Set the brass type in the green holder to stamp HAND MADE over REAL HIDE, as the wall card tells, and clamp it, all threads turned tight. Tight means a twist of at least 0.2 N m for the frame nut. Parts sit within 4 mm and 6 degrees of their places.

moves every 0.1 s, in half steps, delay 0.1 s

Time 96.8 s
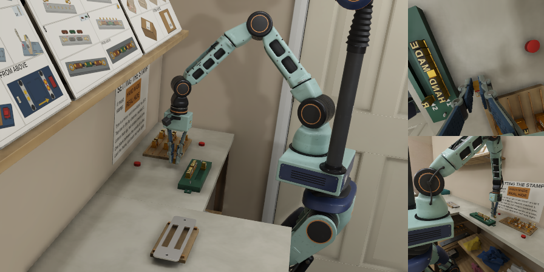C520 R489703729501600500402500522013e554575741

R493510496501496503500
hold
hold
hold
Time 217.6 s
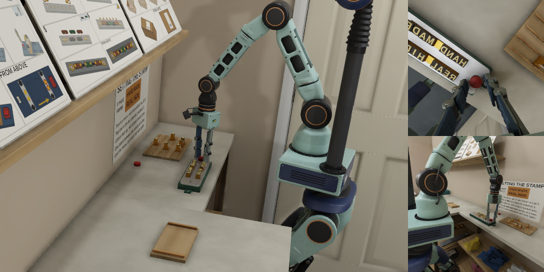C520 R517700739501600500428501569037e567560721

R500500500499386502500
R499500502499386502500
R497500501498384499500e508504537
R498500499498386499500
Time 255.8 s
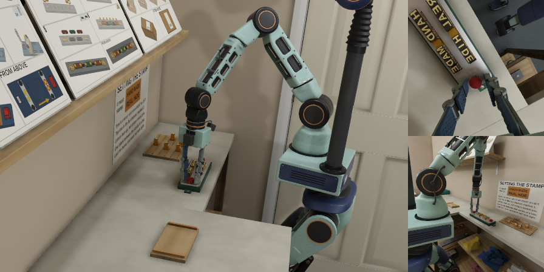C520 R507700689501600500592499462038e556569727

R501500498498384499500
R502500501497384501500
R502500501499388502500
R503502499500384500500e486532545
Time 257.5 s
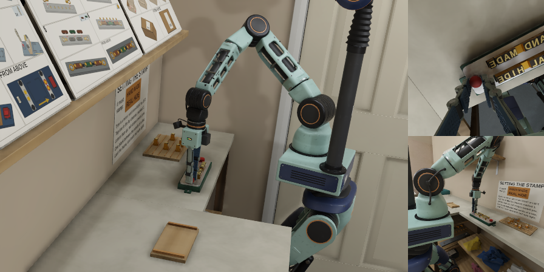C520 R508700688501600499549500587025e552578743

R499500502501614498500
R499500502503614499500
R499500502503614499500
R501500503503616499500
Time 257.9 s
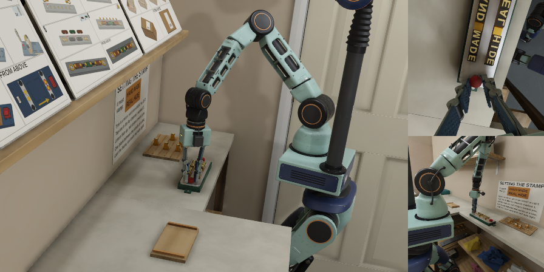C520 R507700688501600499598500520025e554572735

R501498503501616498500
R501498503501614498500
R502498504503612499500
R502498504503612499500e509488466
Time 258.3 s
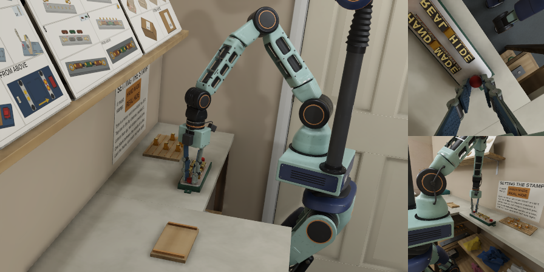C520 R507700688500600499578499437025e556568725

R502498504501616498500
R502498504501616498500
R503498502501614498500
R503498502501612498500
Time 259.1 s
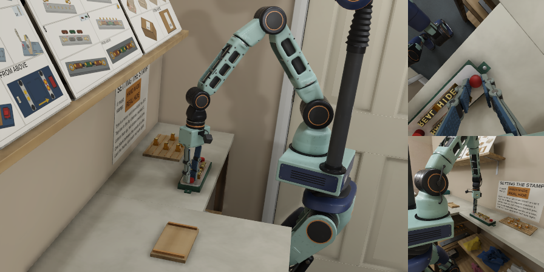C520 R507701689500600499420500441025e561563708

R503498499501614498500
R503498499501614498500
R503498499501614498500
R501498498501614498500e506500471
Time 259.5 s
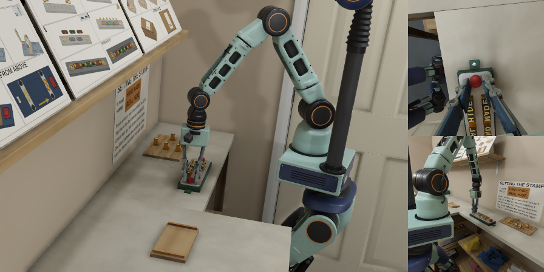C520 R507701689500600499401500512025e562563702

R501498498501616498500
R501498498501594498500
R501498498500554500500
hold
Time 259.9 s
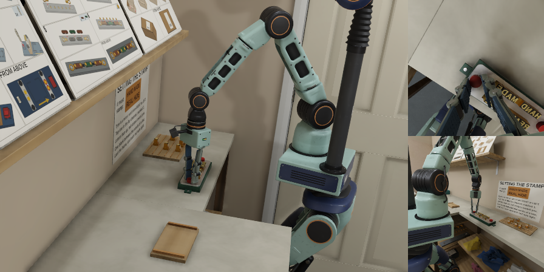C520 R508701689501600500440501580025e563563696

hold
hold
hold
R498498499500500500512
hold
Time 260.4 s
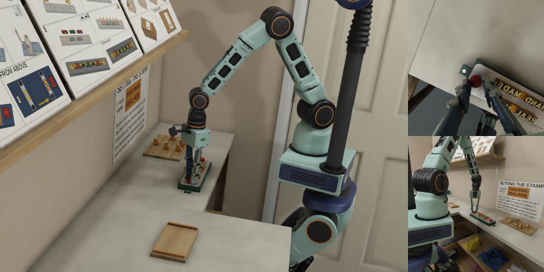C520 R508701689501600500446501584027e564563695

R500500500
hold
R502500501500482500500
R501500503500438500500
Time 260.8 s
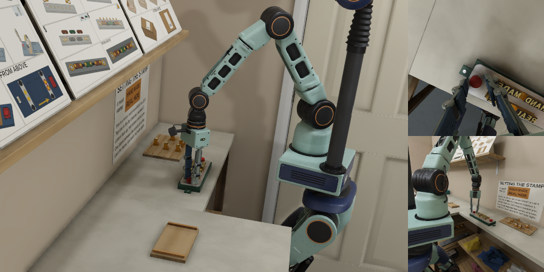C520 R507701689501600500444501583037e564563695

R501502503500402500500
R499502502500388500500
R498500499498386499500
R497500501498386499500
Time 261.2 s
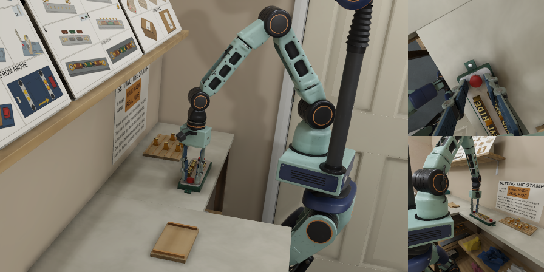C520 R507701689501600500401501514037e562563702

R497500501499388502500e492502540
R498500499499386502500
R500500500498386499500
R499500497498386499500
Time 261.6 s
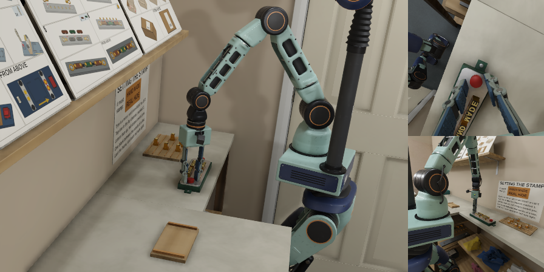C520 R507701689500600500418500443037e561563708

R498500499500388500500
R500500500500388500500
R501500498500388500500
R499500497498386499500
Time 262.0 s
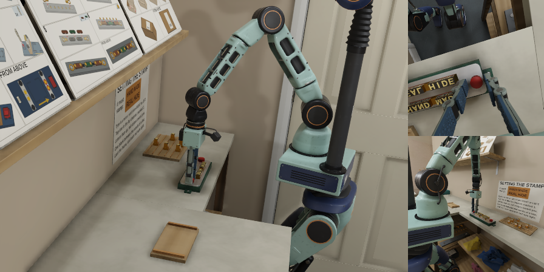C520 R507701689501600500490500401037e559565715

R501502498498386499500e487514544
R500502500500384500500
R500500500499386502500
R501500498498386499500
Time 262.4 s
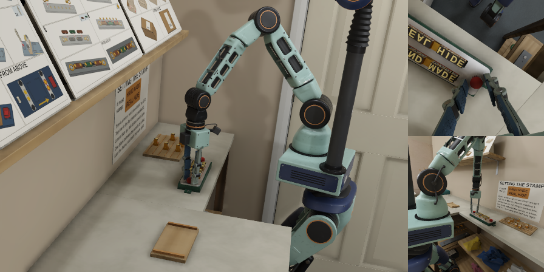C520 R507701689501600500569500427037e556567723

R503500499498386499500
R503500499500386500500
R503500499499386502500e489524545
R502500501500386500500
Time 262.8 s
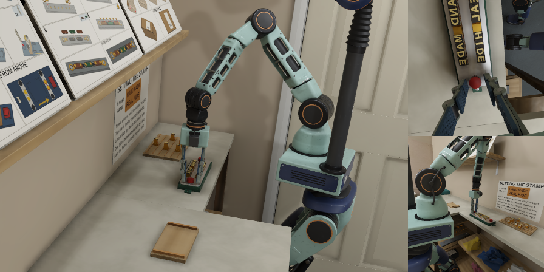C520 R507701688501600500600499505037e555571731

R501502503500388500500
R500502500498386499500
R502500501498386499500
R500500500500384500500
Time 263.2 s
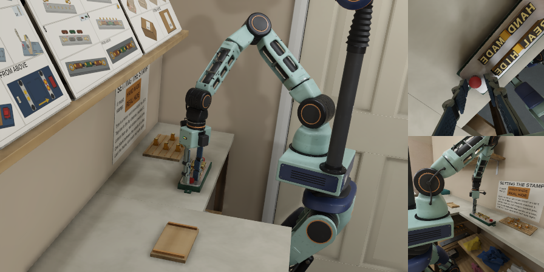C520 R508701689501600500561500579037e552577741

R500500500499404502484e490532536
R500502500500448500500
R501502503500486500500
hold
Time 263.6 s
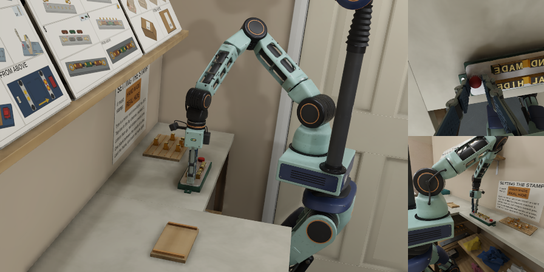C520 R507701689501600500510500599026e550583748

R502500501
hold
R502500501500518500495
R502500501500562500500
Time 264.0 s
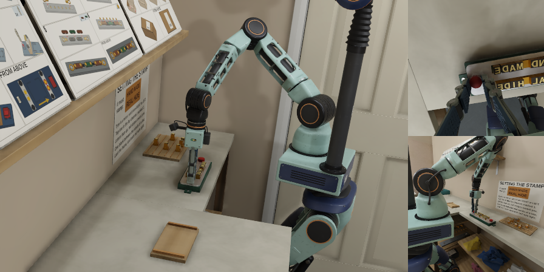C520 R507701689500600500512500599025e550582748

R500500500501600498500
R500500500501614498500
R500500500501616498500
R500500500503616499500
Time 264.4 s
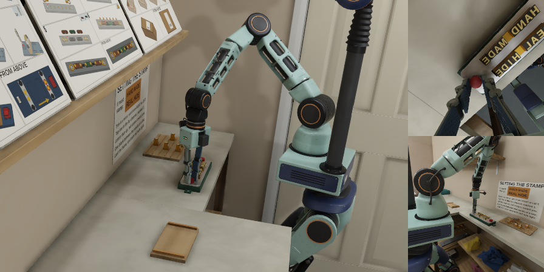C520 R507701688501600499581500559025e552576739

R500500500503616499500e512474458
R501500503503616499500
R501500503501614498500
R501500503501614498500
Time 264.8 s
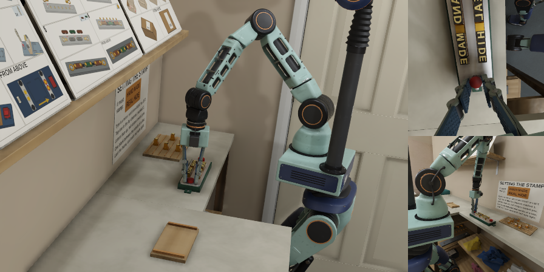C520 R507701688500600499599500487025e554571733

R501500503503616499500
R501500503504614498500
R501500503501614498500
R502500504501616498500e508488467
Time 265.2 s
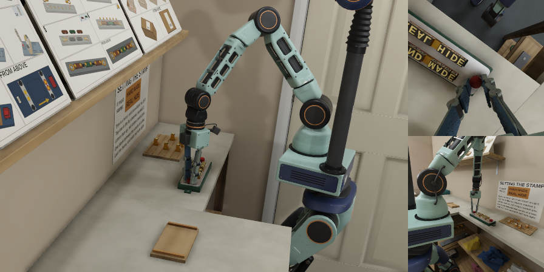C520 R507701689501600499545499411025e557567721

R502500504501614498500
R502500504501612498500
R502500504503612499500
R503500502503614499500
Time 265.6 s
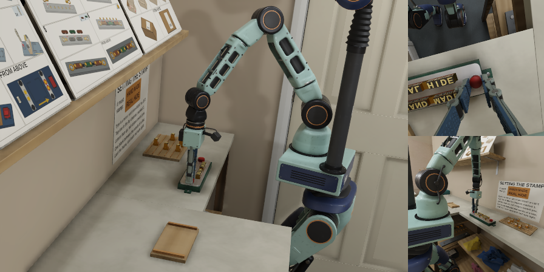C520 R507701689500600499472499404025e558565716

R503500502501614498500
R503500502501614498500
R503500502501614498500
R503500502503614499500
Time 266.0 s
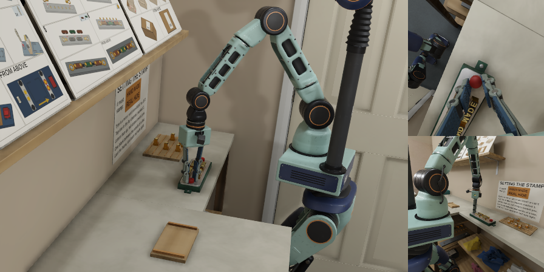C520 R507701689500600499409500459025e560564708

R503500502504614498500e507498469
R503500502501614498500
R503500502501616498500
R502500501501614498500
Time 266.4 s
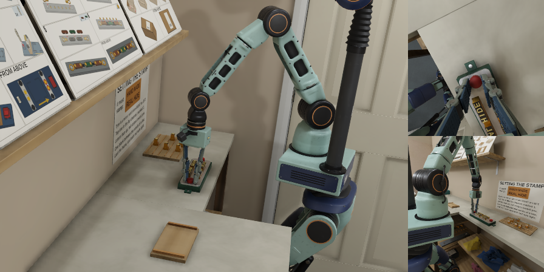C520 R507701689500600499415501552025e563563700

R502500501501596498500
R502500501501550498500
hold
hold
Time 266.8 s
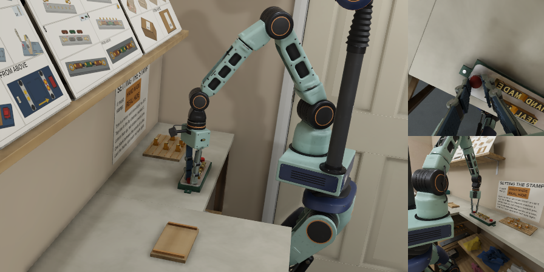C520 R507701689500600499446501584025e563563695

R502500501500498500512
hold
hold
hold
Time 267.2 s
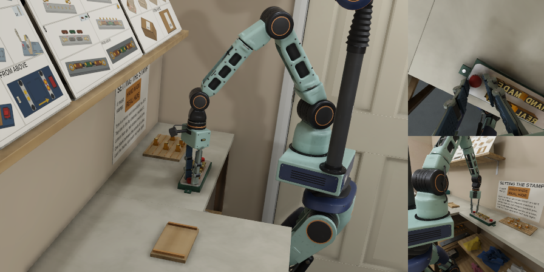C520 R508701689500600499445501584037e563563695

R498500499500496500500
R500500500500462500500
R500502500500418500500
R497500501500392500500
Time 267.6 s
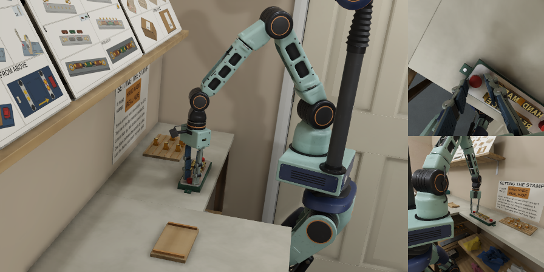C520 R508701689501600500430501571037e563563696

R497500501500386500500
R497500501500386500500
R498500499500386500500
R498500499498386499500e489502540
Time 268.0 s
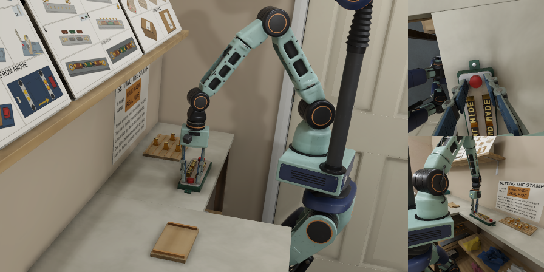C520 R507701689501600500400501493037e561563702

R500500500498386499500
R497500501497386501500
R499500497499384502500
R500500500500386500500
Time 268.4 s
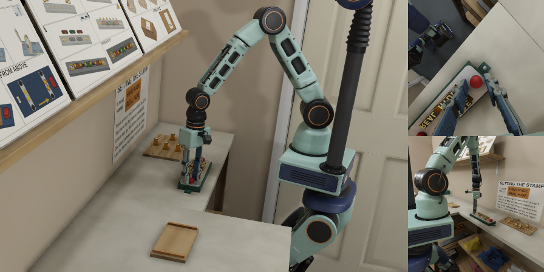C520 R507701689500600500449500414037e559564712

R501500498500386500500
R500500500498388499500
R501500498498386499500e487514544
R501500498500386500500
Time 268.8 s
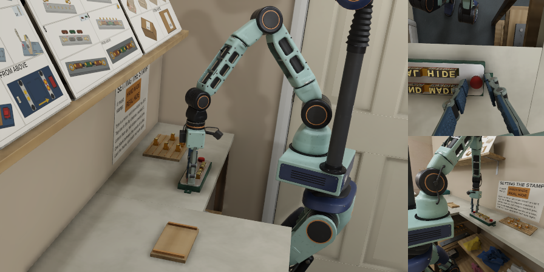C520 R507701689501600500522499402037e558566718

R501500498499386502500
R501502498500384500500
R500500500500386500500
R500500500498388499500e488522547
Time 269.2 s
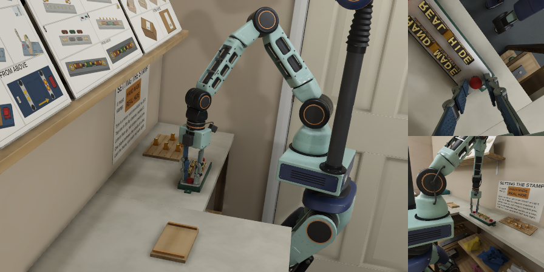C520 R507701689501600500588499453037e556569726

R502500501498384499500
R502502501500386500500
R503500499499386502500
R503500499500386500500
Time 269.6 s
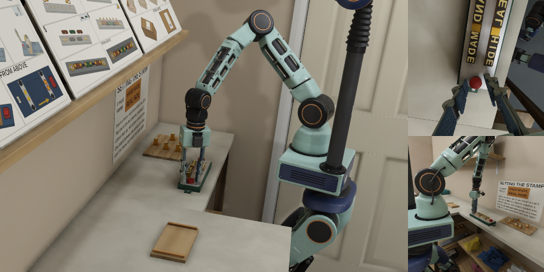C520 R507701688501600500588500547037e553574738

R501500503500388500500e488534547
R500502500498384499500
R502500501498390499484
R500500500499426502500
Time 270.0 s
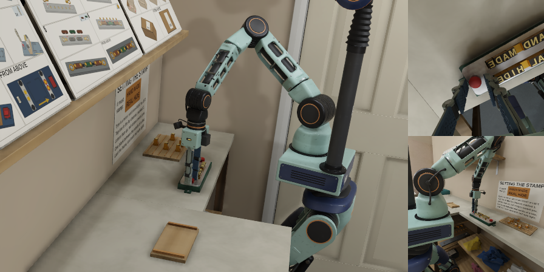C520 R508701689501600500524500597036e550582747

R500500500500468500500
hold
R502500501500504500500
R502500501500540500500
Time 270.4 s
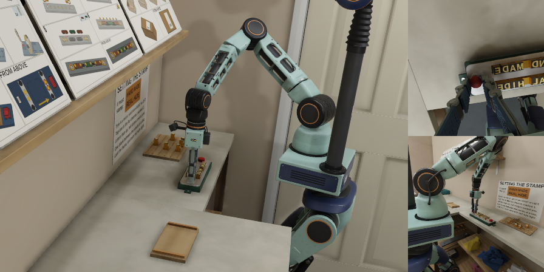C520 R508701689501600500511500599025e550583748

R500502500500586500495
R500502500501610498500
R500502500501616498500e508472460
R500502500503614499500
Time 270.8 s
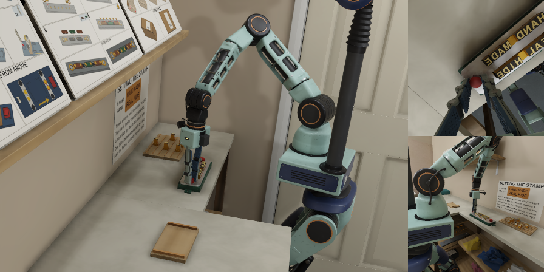C520 R507701688501600499575500567025e552577741

R499502502503614499500
R499502502503614499500
R499502502501616498500
R501502503501616498500e508482460
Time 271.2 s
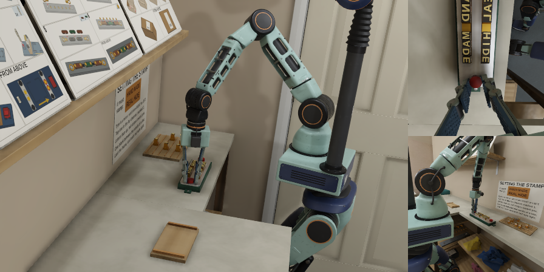C520 R507701688500600499600500499025e554572734

R501502503501616498500
R501502503502614497500
R501502503502614497500
R501502503501614498500
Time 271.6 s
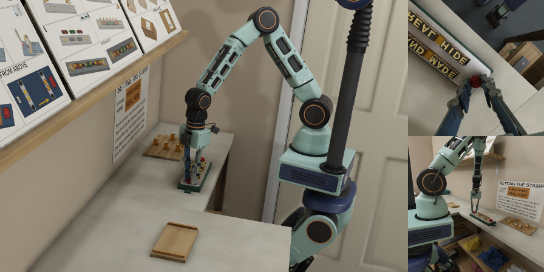C520 R507701688501600499564499423025e556568725

R501502503501616498500
R502502504501612498500
R502502504503614499500e508492467
R503502502503614499500
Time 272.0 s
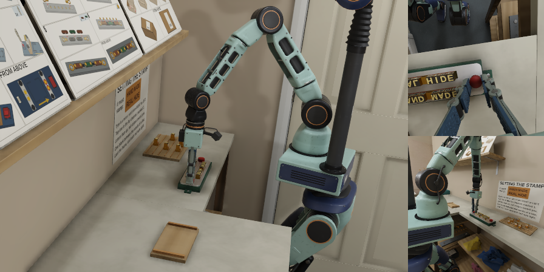C520 R507701689500600499473499404025e558565715

R503502502501616498500
R503502502501614498500
R502502501501614498500
R502502501501614498500
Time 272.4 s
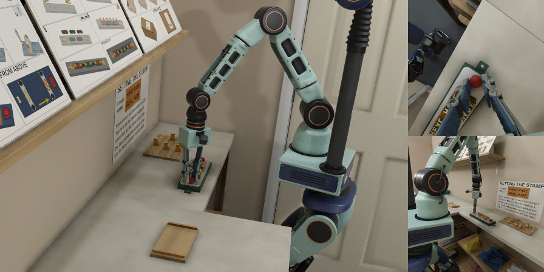C520 R507701689500600499409500460025e560564708

R503502499501612498500
R503502499502612497500
R503502499502614497500
R503502499501612498500
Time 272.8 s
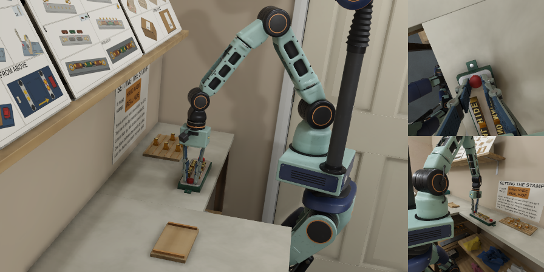C520 R507701689500600499405501532025e562563702

R501502498501612498500
R500502500501574498500
R500502500501532498500
R500502500500506500500
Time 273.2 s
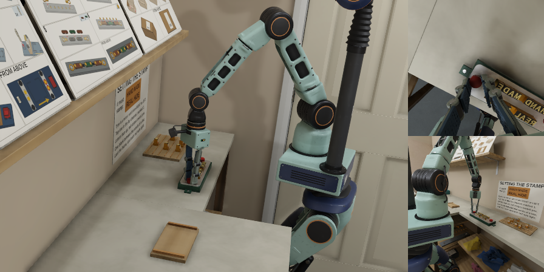C520 R508701689501600499445501583025e563564695

hold
R500502500500500500512
hold
hold
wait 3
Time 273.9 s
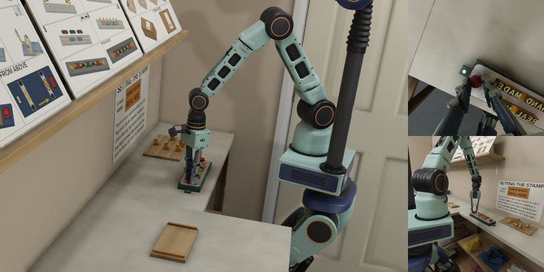C520 R508701689501600499446501584025e563564695

hold
hold
R500500500500496500500
R500500500500462500500e496498518
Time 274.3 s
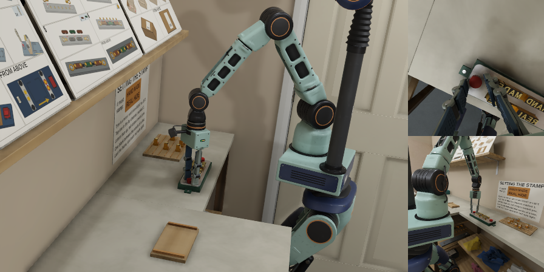C520 R508702689501600499446501584037e563564695

R499500502500418500500
R498500503500392500500
R498500499499390502500
R498500499499390502500
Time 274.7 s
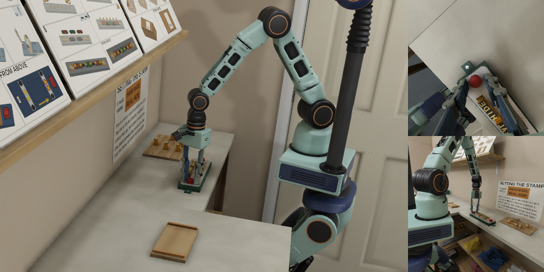C520 R507702689501600500407501537037e561563701

R500498500500388500500
R500500500500388500500
R498500499498388499500
R498500499498390499500
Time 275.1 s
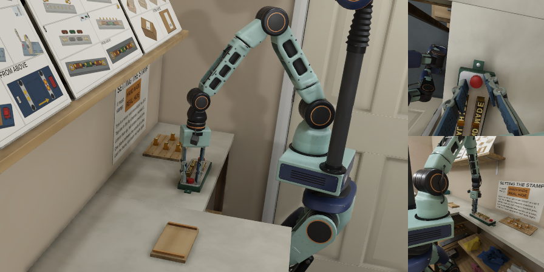C520 R507701689500600500410500456037e560564708

R498500499500390500500e489508540
R500500500500388500500
R500500500500388500500
R498500499498388499500
